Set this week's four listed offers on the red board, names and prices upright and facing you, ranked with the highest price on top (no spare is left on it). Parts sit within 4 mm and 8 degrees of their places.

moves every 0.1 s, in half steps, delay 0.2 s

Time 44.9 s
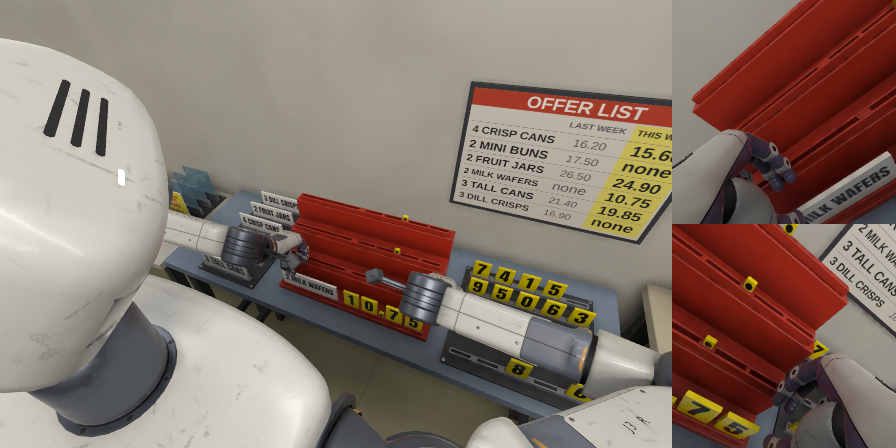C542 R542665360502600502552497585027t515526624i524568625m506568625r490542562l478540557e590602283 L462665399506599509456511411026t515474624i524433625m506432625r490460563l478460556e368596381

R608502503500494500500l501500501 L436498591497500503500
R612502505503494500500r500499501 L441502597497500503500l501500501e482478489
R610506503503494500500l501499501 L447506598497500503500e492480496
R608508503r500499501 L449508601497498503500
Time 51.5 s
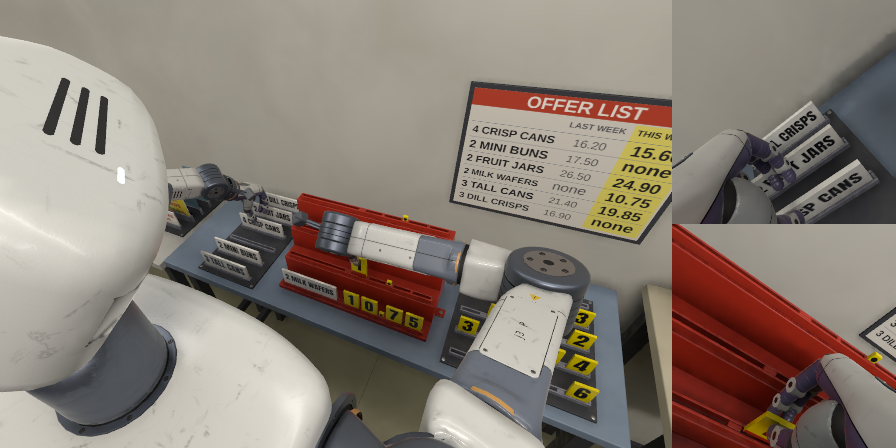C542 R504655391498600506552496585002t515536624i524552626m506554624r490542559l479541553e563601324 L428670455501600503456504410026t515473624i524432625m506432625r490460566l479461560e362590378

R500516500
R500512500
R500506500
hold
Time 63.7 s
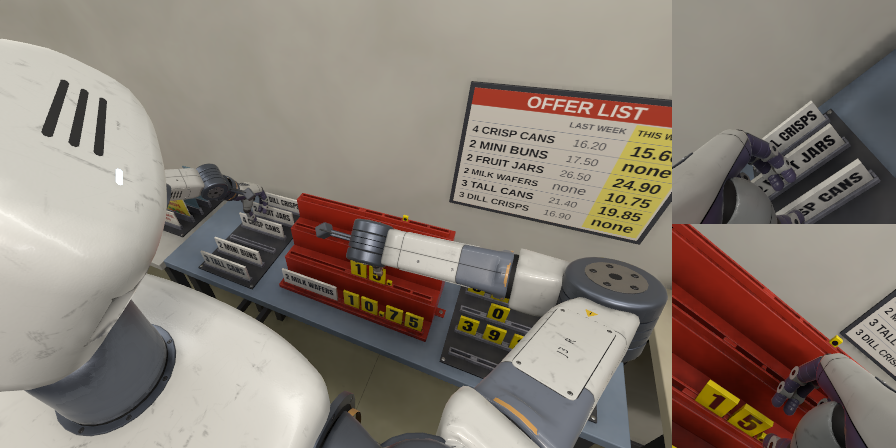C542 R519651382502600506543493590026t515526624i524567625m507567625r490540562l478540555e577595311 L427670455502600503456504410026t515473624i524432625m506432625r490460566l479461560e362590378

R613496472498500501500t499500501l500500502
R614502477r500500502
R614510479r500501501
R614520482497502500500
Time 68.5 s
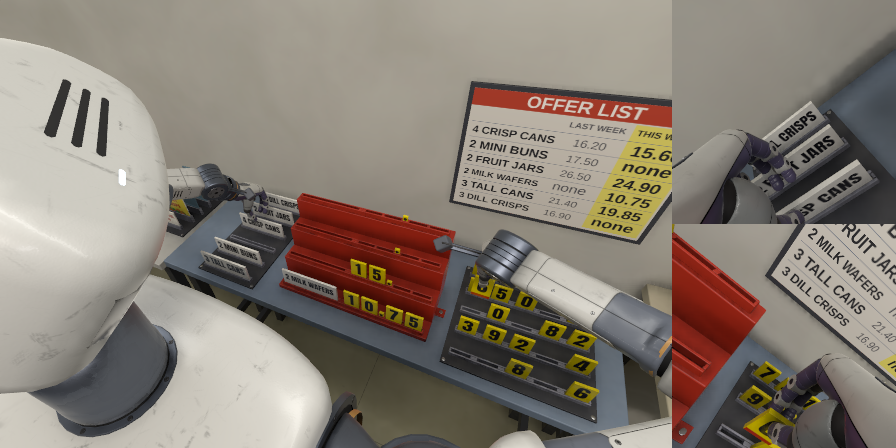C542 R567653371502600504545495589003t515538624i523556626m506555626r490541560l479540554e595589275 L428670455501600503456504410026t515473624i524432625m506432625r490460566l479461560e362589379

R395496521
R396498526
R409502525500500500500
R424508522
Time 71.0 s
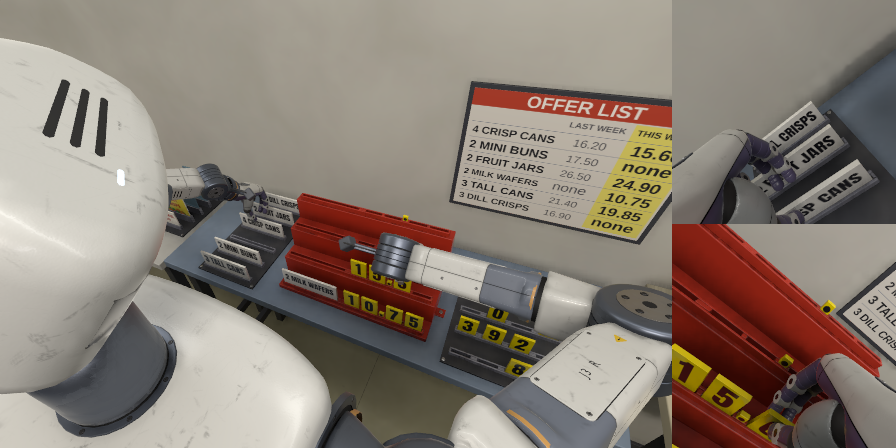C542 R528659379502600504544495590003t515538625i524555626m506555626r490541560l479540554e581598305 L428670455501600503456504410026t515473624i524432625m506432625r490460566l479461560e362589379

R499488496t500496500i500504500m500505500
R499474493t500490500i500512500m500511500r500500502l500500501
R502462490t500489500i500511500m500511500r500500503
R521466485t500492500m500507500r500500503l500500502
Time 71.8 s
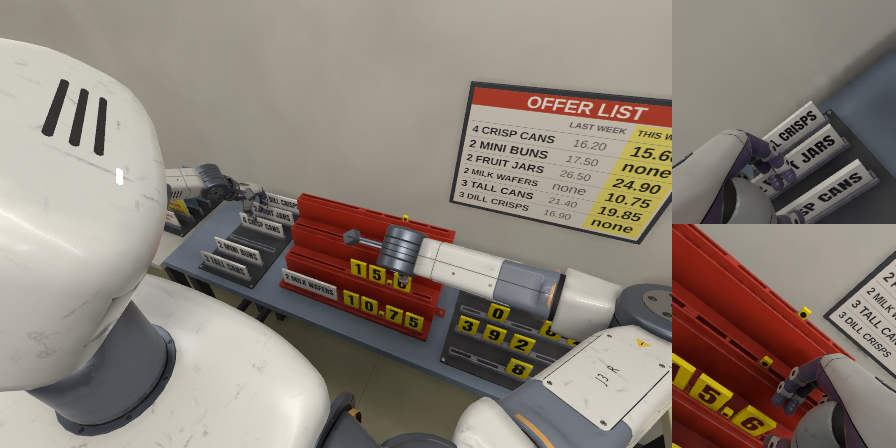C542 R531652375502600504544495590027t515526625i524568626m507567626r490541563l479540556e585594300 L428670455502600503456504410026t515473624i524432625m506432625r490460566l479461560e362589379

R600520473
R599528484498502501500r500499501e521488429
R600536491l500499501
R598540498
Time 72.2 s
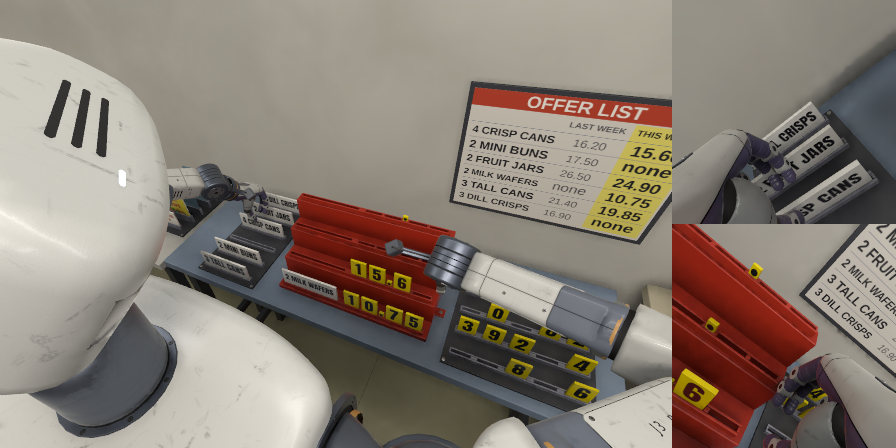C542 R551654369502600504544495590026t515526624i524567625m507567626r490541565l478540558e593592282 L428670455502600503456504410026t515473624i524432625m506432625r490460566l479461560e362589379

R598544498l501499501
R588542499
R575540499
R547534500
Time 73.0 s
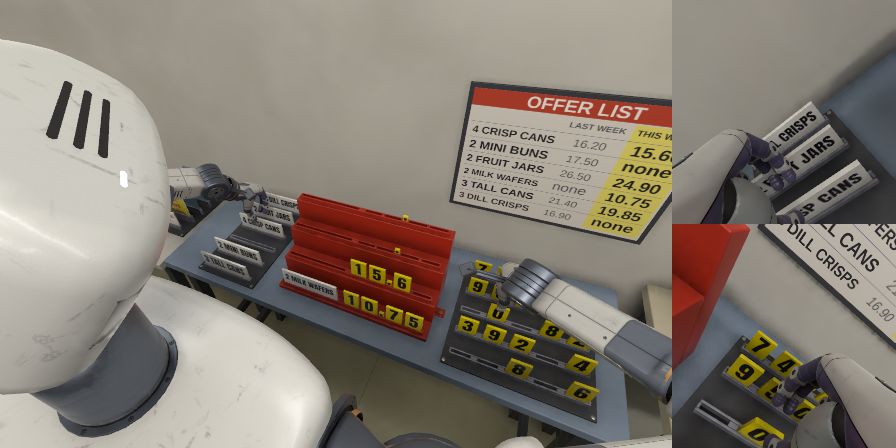C542 R582669367501600503545496589026t515526624i524567625m507567626r490540566l479539559e595593269 L428670455501600503456504410026t515473624i524432625m506432625r490460566l479461560e362589379

hold
hold
R500508500t500504500i500496500m500494499 L500510500t500494500i500505500m501505500
R500518500 L500520500
R500526500i500496500m500495500 L501530502i500505500m500505500
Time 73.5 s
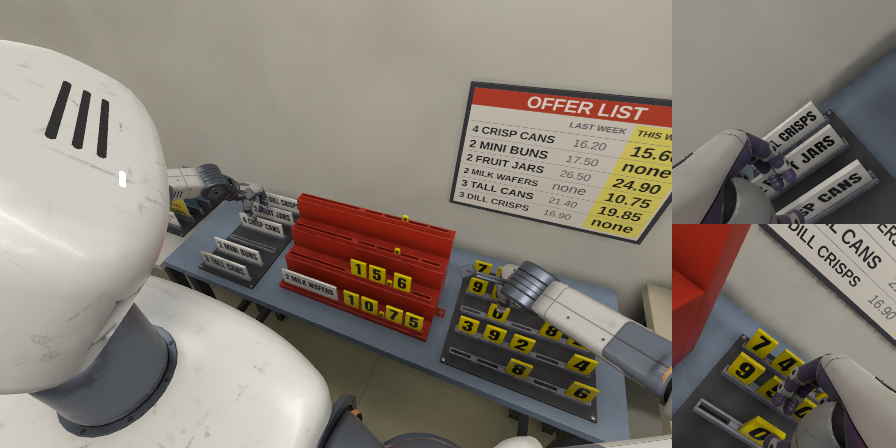C542 R582670367502600504545496589026t515526624i524567625m507567626r490540566l479539559e595593269 L428670455501600503456504410026t515473624i524432625m506432625r490460566l479461560e362589379

R500526500t500503500i500496500m500496500 L501532502t500495500i500505500m500505500
R500522500t500503500i500496500m500496500 L500526500t500495500i500505500m500505500
R500514500t500503500i500496500m500495500 L500514500i500505500m500505500
Rt500503500i500496500m500495500 Lt500495500i500506500m500505500
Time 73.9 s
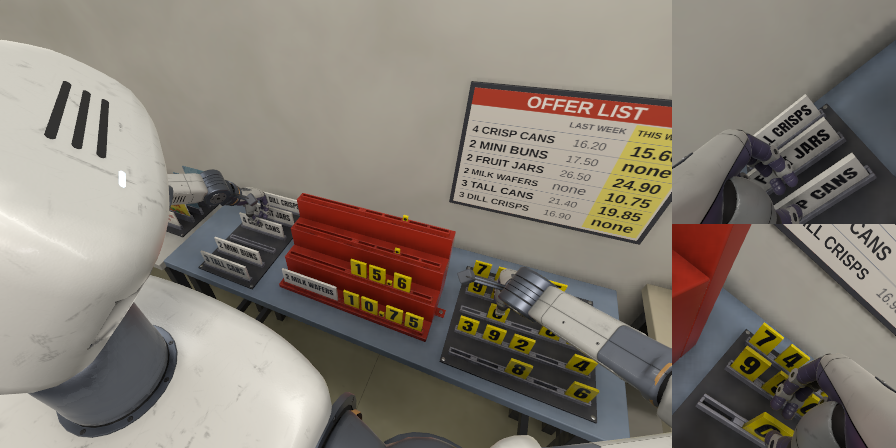C542 R583675367502600503545496589017t515530624i524563625m507561625r490540566l479539559e594595270 L428676455501600503456503410014t515467625i524438625m506438625r490460566l479461560e364591379

Rt500503500i500496500m500495500 Lt500495500i500506500m500505500
Rt500503500i500495500m500495500 Lt500495500i499506500m500505500
Rt500504500i500495500m500495500 Lt500497499i499502499m500501499
Rt500502500i499495500m500499500 Lt501491497i498504498m499503498r500500499l500499499
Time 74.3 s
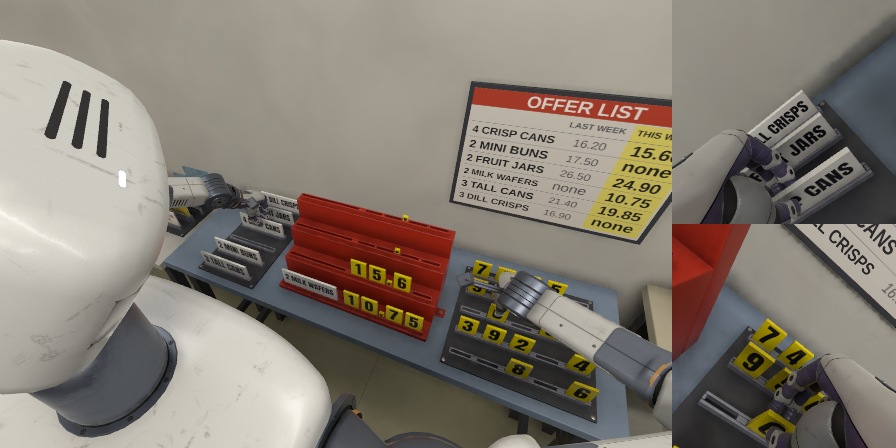C542 R582677367502600504545496589008t515534624i524558625m507555625r490540566l479539559e594596271 L428677455501600503456504410004t515463625i524444626m507444626r490460566l479461560e364592380

R500498500t500501500i499499500m500499499 L500500500t502484494i498507497m499506497r500500497l501500497
R500490500t500505498i499499499m499497498r500501499l500500499 L500490500t502481492i498509496m499508496
R500476500t501506498r500500497l500500497 L500476500t502482493r500500497l501500497
R500450500t501507498i500498499m499496499 L500454500i498510496m500509495r500500497l501500497
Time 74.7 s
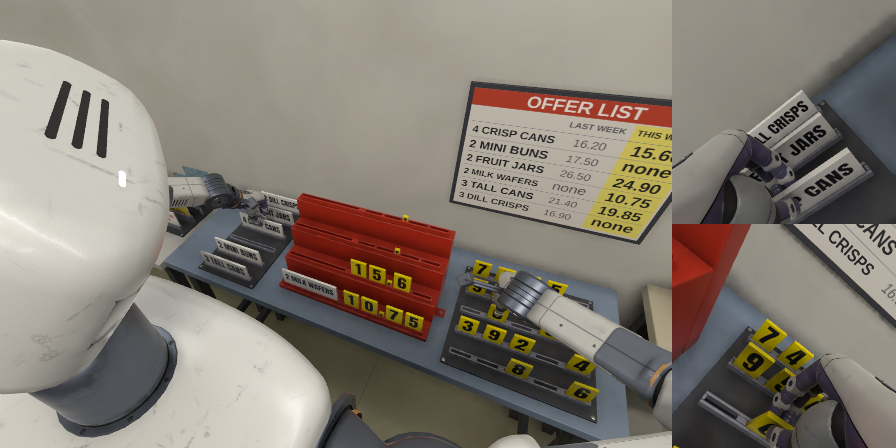C542 R582676367502600504545496589004t515534625i524553626m507553626r490540566l479539559e594596270 L428677455501600503456504410002t515462625i524445626m506445625r490460565l479461559e364592380

R498430501r500500497 L500438500m500509496
R493428501t500505499r500500497l500500498 L502432496r500500497l500500498
R480440501i499497499m500496498l500501498 L504440486r500500497l500500498e480470488
R451456505r499501498e500480516 L512454461
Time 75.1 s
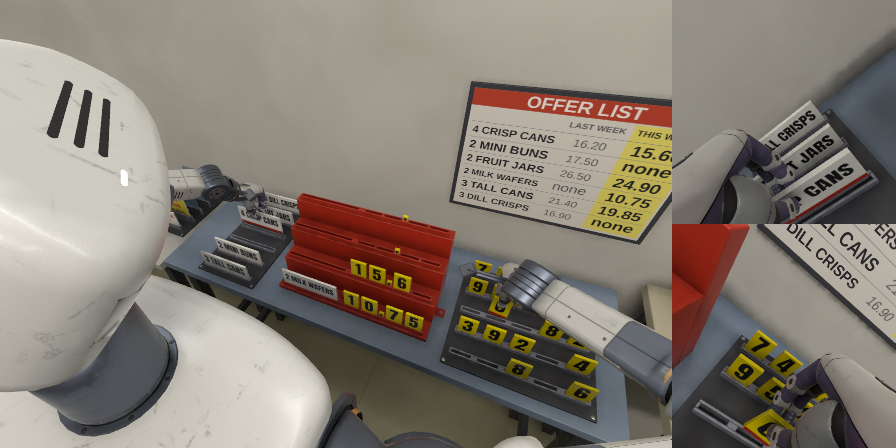C542 R582667368502600504545496589003t515536624i524554625m506552626r491540563l479539557e595593268 L428669455501600504456504410001t515461624i524445625m507445625r491460561l480461555e362589378

R424468509 L518466435r499499498l500499498
R401474513 L527472414501500502500
R391480514500500500500t500506498r500501499l500500499 L530476406
R390480515 L542476404503500500500i498509497r500499499l500499499
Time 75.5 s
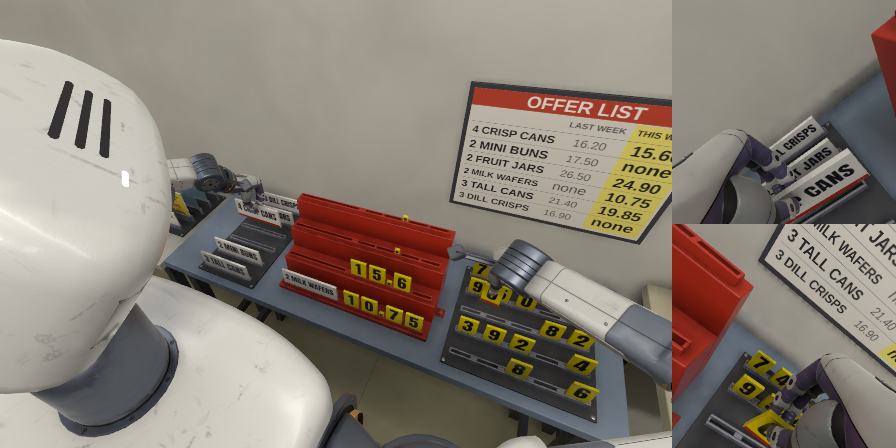C542 R573657369502600504545496589003t515535624i523554625m506552625r490541560l479540555e595589271 L430658448501600504456504410001t515461624i524446625m507445625r491460558l479461553e357584375

R392482515502500499500 L551480409
R404490513 L569484420501500502500
R421498512 L582488433503500503500r500499499l500499499
R450510509 L593490442
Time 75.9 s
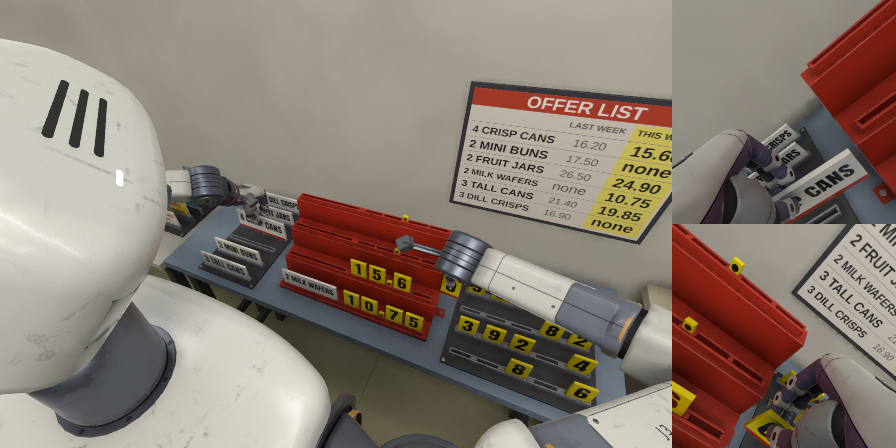C542 R550652372502600505545495589003t515535624i523554625m506552625r490542559l478540554e592591284 L438653428501600506456506410001t515461624i524446626m507445625r490459557l479459552e353584372

R475518505 L592492445501502502500e573502548
R493514501 L595494445501502502500r499498499
L594494447503500503500
L582500451501500502500
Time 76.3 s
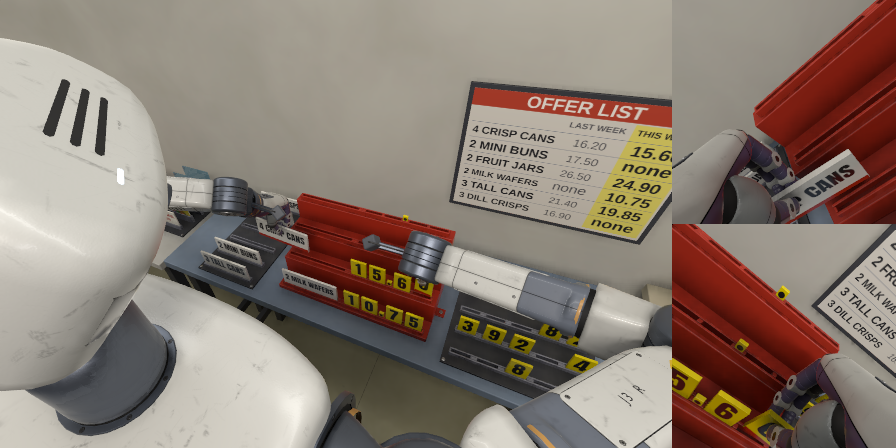C542 R539654374503600505545495589003t515535624i523554625m506552625r490542559l478540554e588593294 L456651415499600507456506410001t515461624i524446626m507445625r490458556l478458551e364586380

Rt499506499 L567504461
L542514478
R497500500 L519518489e525508508
L506512495e511500504
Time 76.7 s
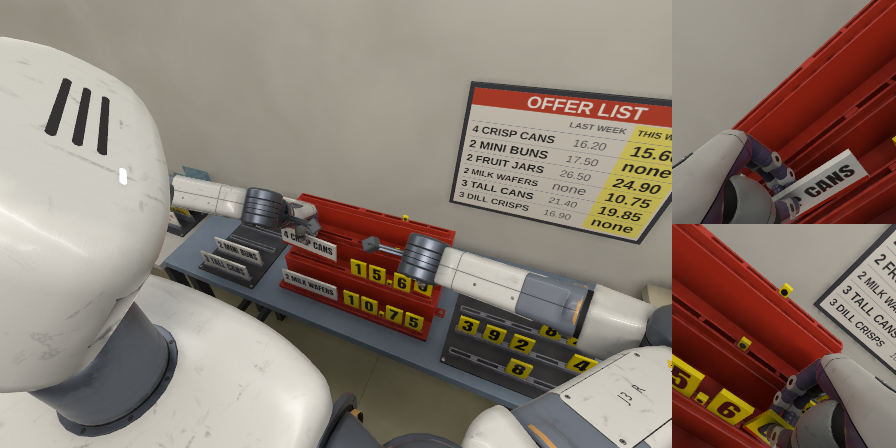C542 R539654373502600505545495589003t515535624i523554625m506552625r490542559l478540554e588593294 L473651406498600509456507411001t515461624i524446626m507445625r489457556l478458551e381588388

hold
hold
hold
R501500504494490502500 L500504500502496499500
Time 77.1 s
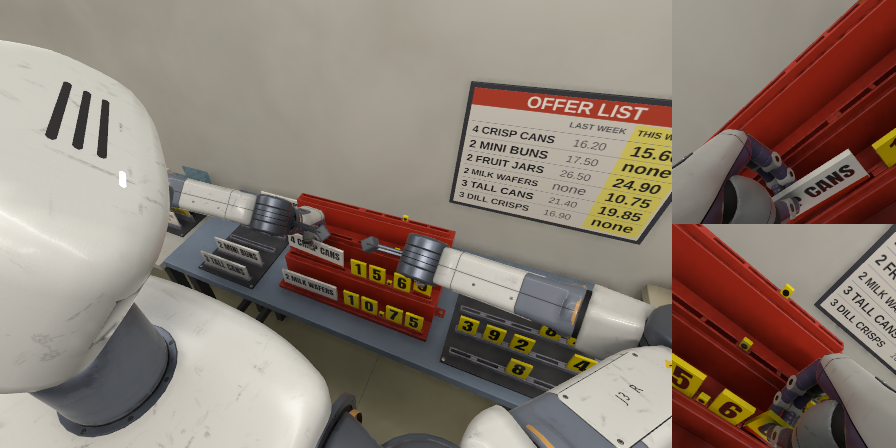C542 R538654373503600505545495589003t515535625i523554625m506552625r490542559l478540554e588594294 L476654404498600509456507411001t515461624i524446626m507445625r489457556l478458551e385589389

R502502509490482503500 L499506498503494497500
R504502507 L499508498502494499500
R503504503497496500500 L499506498
R500506500 L500506500
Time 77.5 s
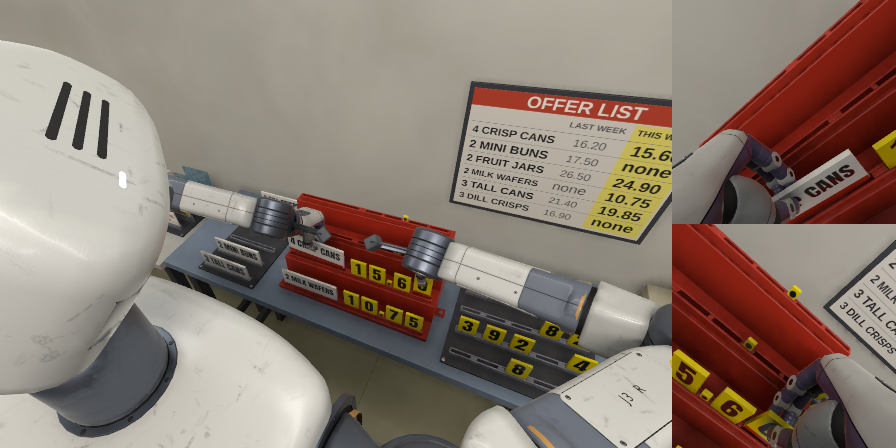C542 R538655374501600500538499593003t515535625i523554625m506552625r490542559l478540554e588593294 L476654404499600510458509410001t515461624i524446626m507445625r489457556l478458551e385590389

R499508498 L500508500
R500512500t499506498i500498500 L500508500
R500516500 L502508499
R500516500 L502510499
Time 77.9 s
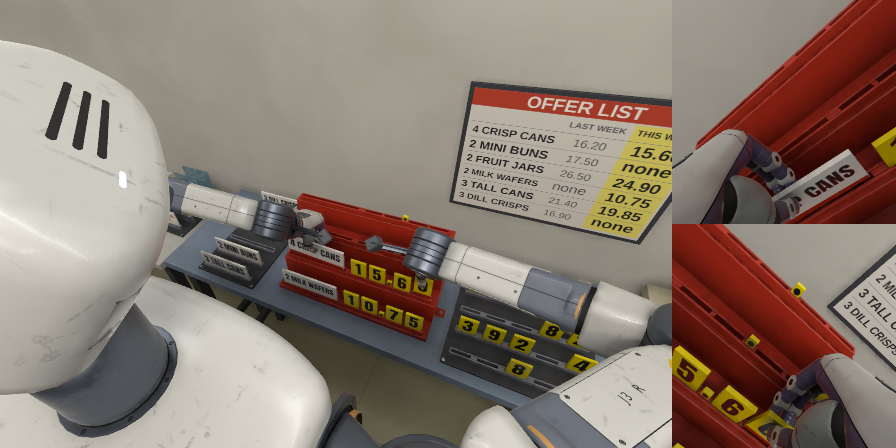C542 R539656374501600500537500593003t515535625i523554625m506552625r490542559l478540554e588593294 L476656404499600510459509409001t515461624i524446626m507445625r489457556l478458551e385591389

R500512500 L502510499
R500506500 L500508500500500497500
L498508501
L496508501499500496500
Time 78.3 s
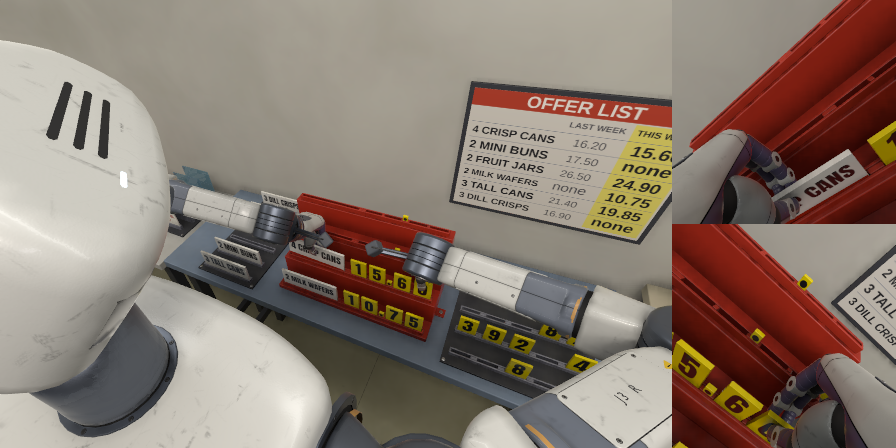C542 R539659374501600500537500593002t515535624i524554626m506552625r490542559l478540554e588594294 L476658404499600510459509409001t515461624i524446626m507445625r489457556l478458551e386592389

L497508503498500494500
L497506503496500495500
L497504503497500497500
hold
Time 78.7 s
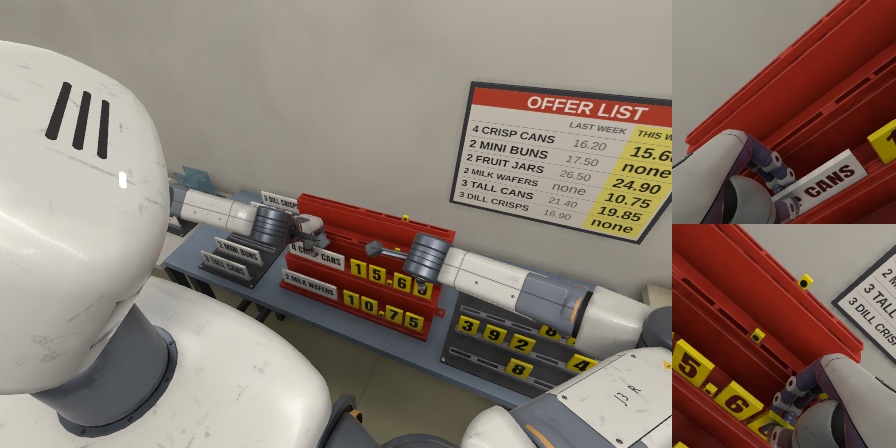C542 R539659374501600500537500593002t514535624i524554626m506552625r490542559l478540554e588594294 L476660404503600509459509409001t515461624i524446626m507445625r489457556l478458551e384593389

Lm498510495
hold
hold
R500500500t499503499i500499499m500498499 L499500498t501491497i499504498m500505497
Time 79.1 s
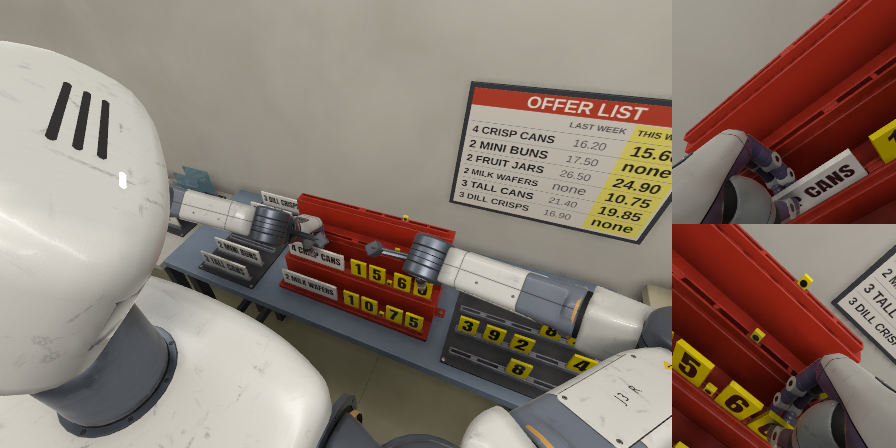C542 R539659374501600500537500593002t515535624i524554626m506552625r490542559l478540554e588594294 L475660404504600508459509409001t515461624i524446626m506445625r489457556l478458551e383594388

R499498498t499500500i500499500m500499500 L497498497t501500500i500499500m501500500
R497494497t500498500i500502500m500502500 L497492497t500502500i500498500m501498500
R499488496t500496500i500505500m500505500 L497484497t500504500i500496500m501496500
R500472494t500490499i500512500m500514499r500500502l500500501e505480496 L495468494t500510499i501489500m500490499r500501502l500501501
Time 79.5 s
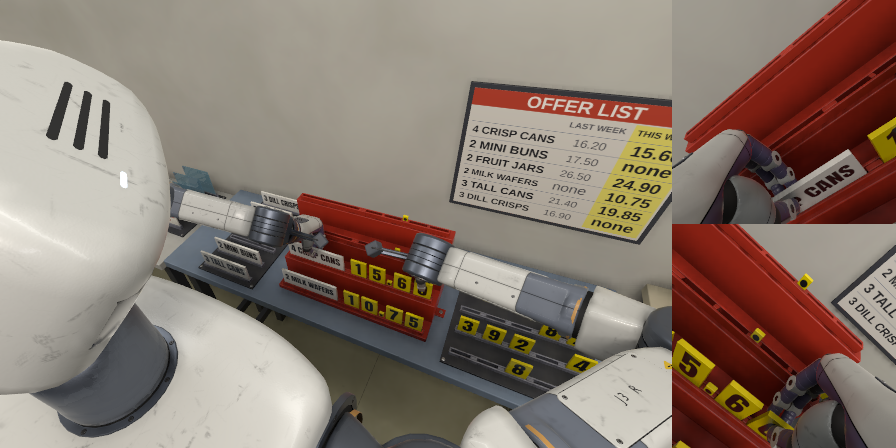C542 R538659374501600500537500593004t514534625i524554626m506552626r490542559l478540554e588594294 L475660404503600508459509409003t515463625i524445626m506444626r489457556l478458551e383594388

R505460490i500513500m500514500r500498503l501499503e508472491 L486456493t500512500i500488500m500489500r501504504l501502505
R528462489t501495500i500509500m500510500r500498503l501498503 L459464498t500508500i500491500r500501505l500501504
R555474490r500498503l501498503 L429484503m500497500r500501503l501502504
R582490498500502500500r500500502l500500502 L406500509497502500500r500499505l500501504e402484452
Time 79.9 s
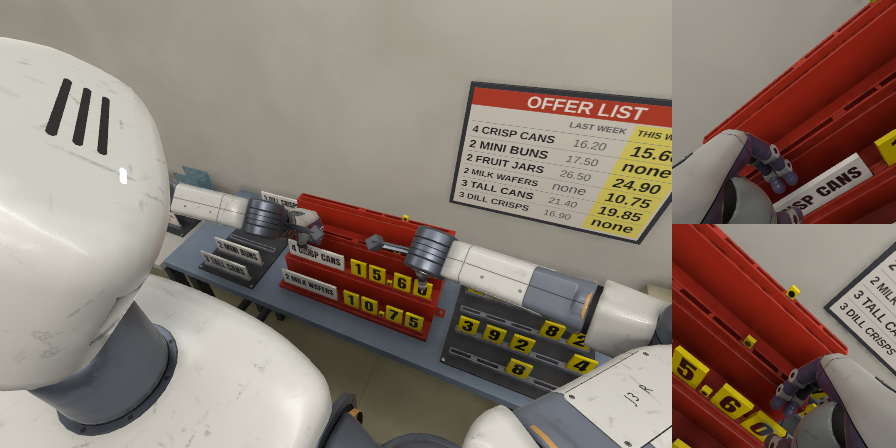C542 R539653373501600500537500593025t514526624i524566626m506566625r490540561l479540556e589591293 L473653403504600508459509409024t515473624i524434626m507434625r490459558l478460553e381591388

R599504508t500501500r500500502l500500502 L392510515496502501500i500501500l501501504e394480440
R606518517503504500500r500500502 L388520519
R604524524503504500500r500500502l500500501 L390528522497502503500r500500502
R603530528503506500500l500501501 L390532525497502503500l500500501
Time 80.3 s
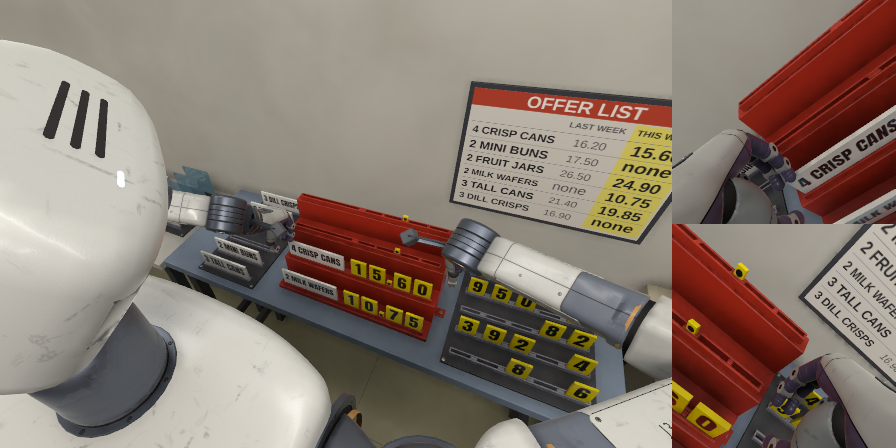C542 R557651373501600500538499592027t515526624i524567625m506567625r490540564l479539558e593588283 L453653405503600506459507409026t515474624i524432626m507433625r490459564l478461558e362587379

R600530531r500501501 L391534527496502501500
R601530529502504499500 L390536525r500501501
R602530531503506497500 L390536525498502501500
R600530531 L402534523498502501500
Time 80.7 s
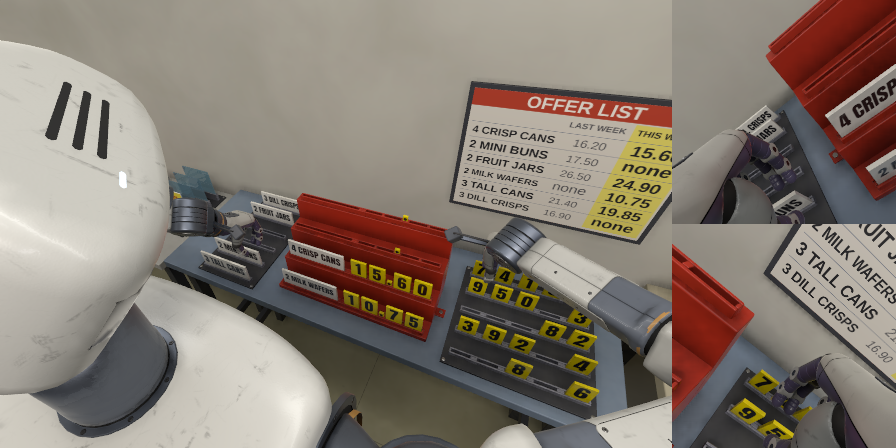C542 R578657379501600501541498591026t515526624i524567625m506567625r490540566l478539559e594589279 L430660410502600504457505410026t515474624i524433626m507433625r490459565l478461559e345586363

R597532531503504500500 L413536521
R590532529 L442534515
R578534523502502499500e489510528 L470530507
R553530516e491508523 L491516502
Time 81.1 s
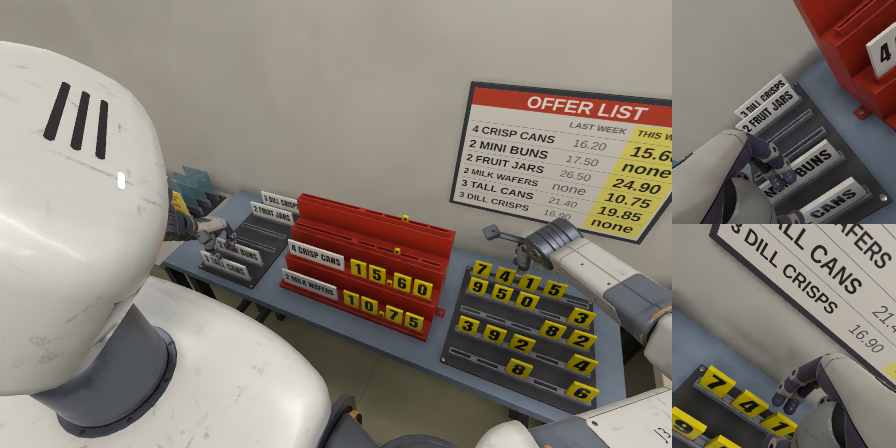C542 R599664385501600503544497590026t515526624i524567625m506568625r490540566l479539560e593592282 L410667414502600503456504410026t515474624i524433626m507433625r490460566l478461559e336584351

R526526509 L497506500
R507516502
L500498500
hold
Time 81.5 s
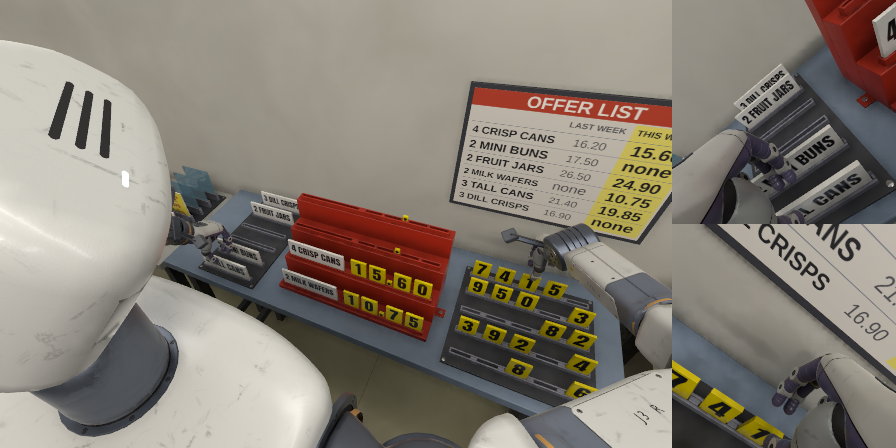C542 R608670388501600503544497590026t515526624i524567625m506568625r490540566l479539560e591594287 L408670415502600503456504410026t515474624i524433626m507433625r490460566l478461559e336584350

R500500500
hold
R500504500t500505500i500495500m500495500
R498512501
R497522500i500494500m500495500
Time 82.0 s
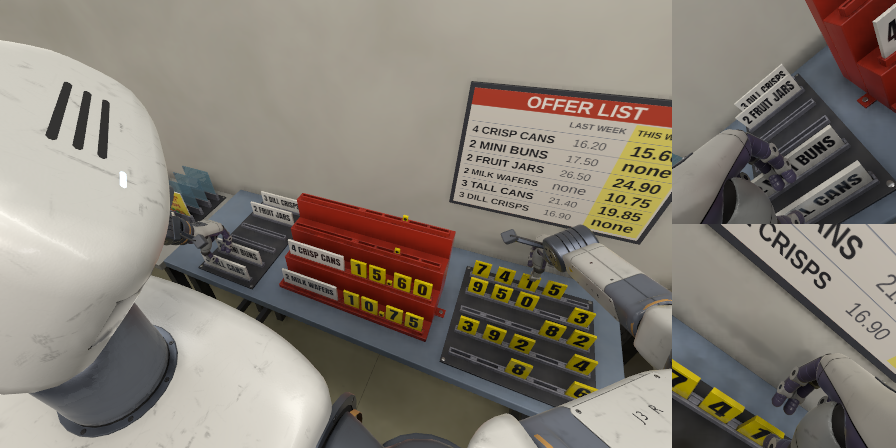C542 R608670388502600503544497590026t515526624i524567625m506568625r490540566l479539560e591594287 L408670415502600503456504410026t515474624i524433626m507433625r490460566l478461559e336584350

R497530500t500504500i500494500m500495500
R500526500t500504500i500494500m500495500
R501516502i500494500m500495500
R500508500t500504500i500494500m500494500
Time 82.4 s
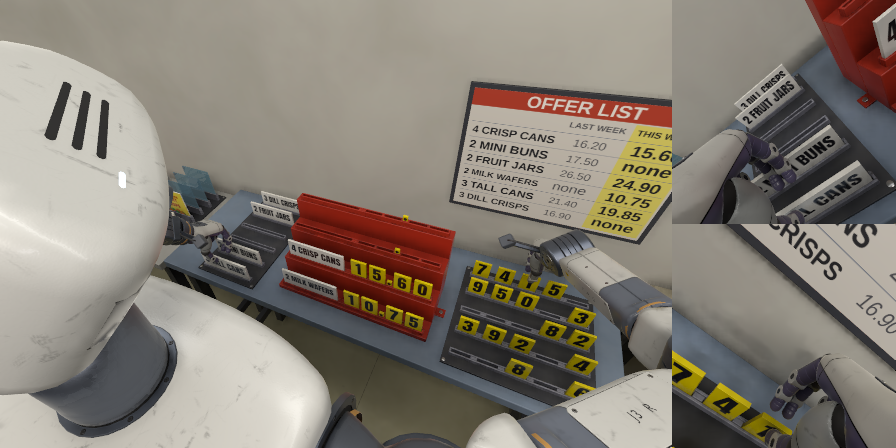C542 R608674388501600503544497590015t515531624i524561626m506562625r490540566l479539560e590596288 L408670415502600503456504410026t515474624i524433626m507433625r490460566l478461559e336584350

R500504500t500504500i500494500m500495500
Rt500504500i500495500m500494500
Rt500501499i499498499m500499499
Rt500506498i498496498m500498498r500500498l500500499
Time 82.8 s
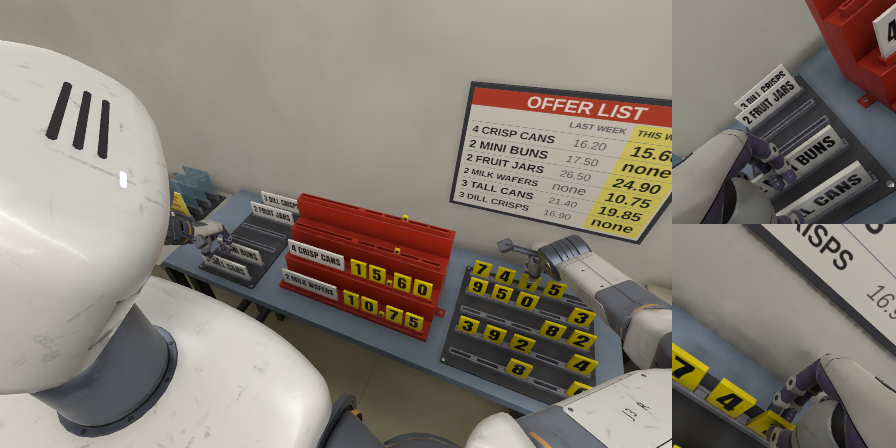C542 R608676388502600503544497590004t515535624i524554626m506555626r490540566l479539560e590597288 L408670415502600503456504410026t515474624i524433626m507433625r490460566l478461559e336584350

Ri499497498r500500497l501500497
R500494500t501508498i499496499m500497499
R500482500t501507498r500500497
R500460500r500500497l500500498
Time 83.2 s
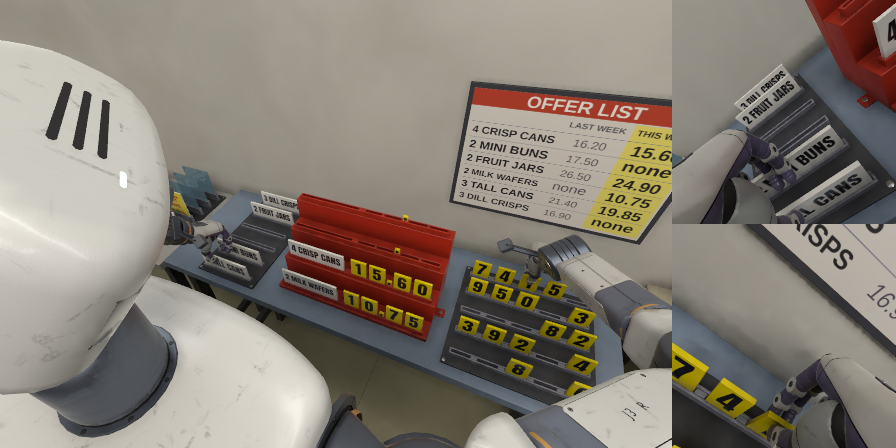C542 R608677388502600503544497590003t515536624i524553626m506554625r490540565l479539558e590598288 L408670415502600503456504410026t515474624i524433626m507433625r490460566l478461559e336584350

R500438500l500500498
R494428500
R483432496r500501498l500501498
R461440494
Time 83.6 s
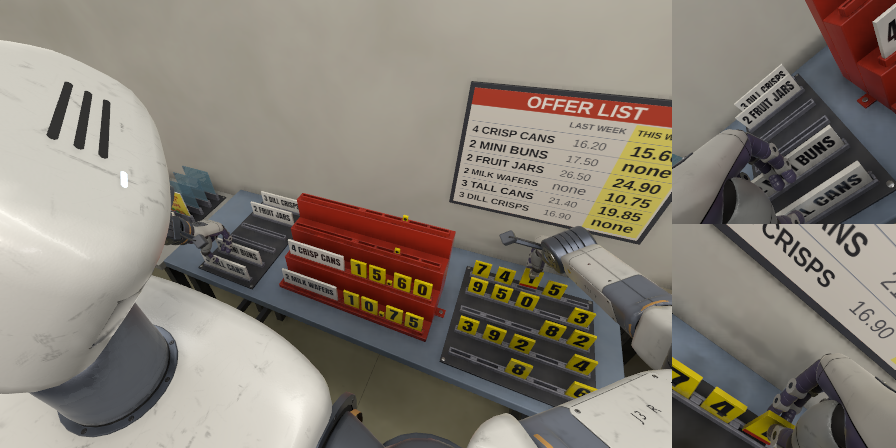C542 R608669388502600503544496589002t515536624i524553626m507554625r490540561l479539555e591594287 L408670415502600503456504410026t515474624i524433626m507433625r490460566l478461559e336584350

R433446492
R409450488
R400450488
R397452487
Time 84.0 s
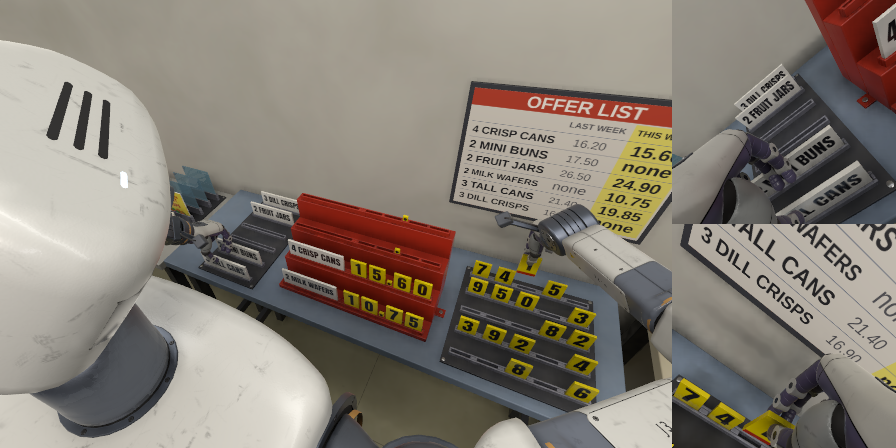C542 R600656387502600503544496589002t515536624i524553626m507554625r490541559l479540554e593589283 L408670415502600503456504410026t515474624i524433626m507433625r490460566l478461559e336584350

R396454486e500480506
R395454487e498478513
R394456493e494480526
R392462500e487486543
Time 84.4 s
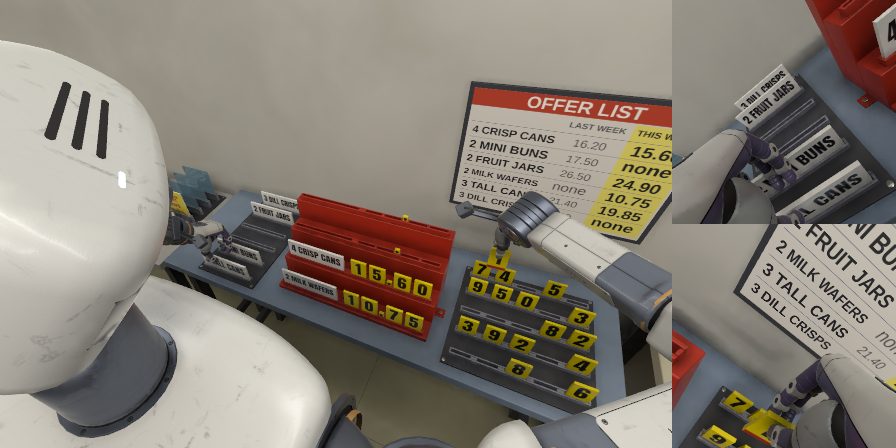C542 R579646384502600504545496589002t515536624i524553626m507554625r490541559l479540554e593585282 L408670415502600503456504410026t515474624i524433626m507433625r490460566l478461559e336584350

R390466510500500500500e481486558
R390470522
R392478531
R395484537
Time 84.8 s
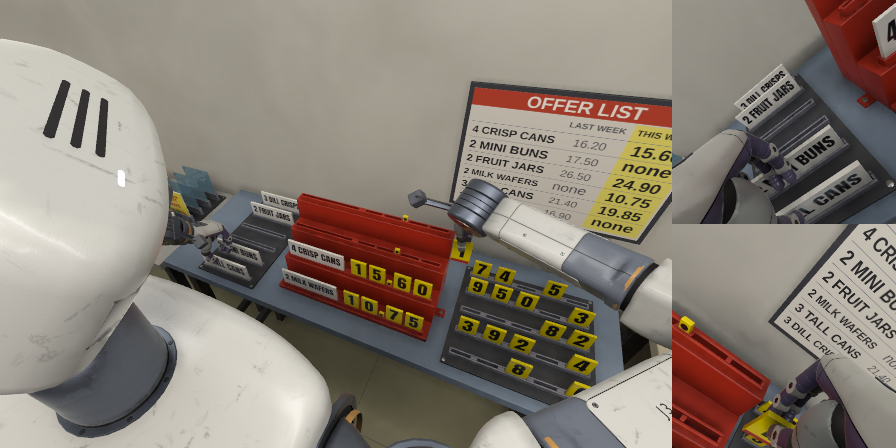C542 R557637384502600504545495589002t515536624i524553626m507554625r490541559l479540554e591581290 L408670415502600503456504410026t515474624i524433626m507433625r490460566l478461559e336584350

R394490543
R396496544
R393502544
R399510541
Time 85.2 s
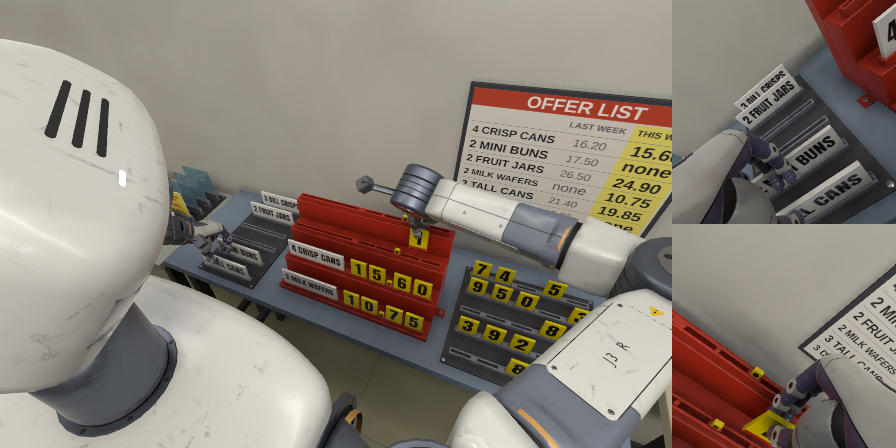C542 R534633391502600504545496589002t515536624i524553626m507554625r490541559l479540554e581580308 L408670415502600503456504410026t515474624i524433626m507433625r490460566l478461559e336584350

R413518537
R438524526
R465524514
R485518507
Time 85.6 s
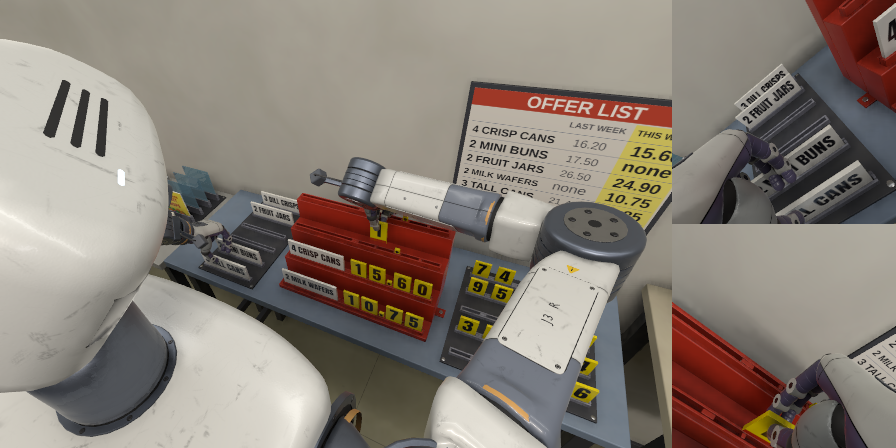C542 R514635400502600504545496589002t515536624i524553626m507554625r490541559l479540554e567581324 L408670415502600503456504410026t515474624i524433626m507433625r490460566l478461559e336584350

hold
hold
hold
R500500500504504499500
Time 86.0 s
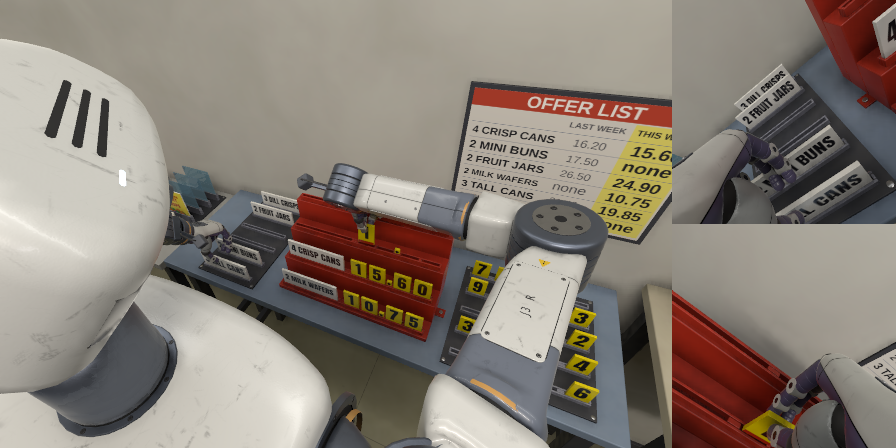C542 R509639402502600504545496589002t515536624i524553626m507554625r490541559l479540554e563583327 L408670415502600503456504410026t515474624i524433626m507433625r490460566l478461559e336584350

R500502500507506499500
R500504500504506499500
R500504500
R500506500
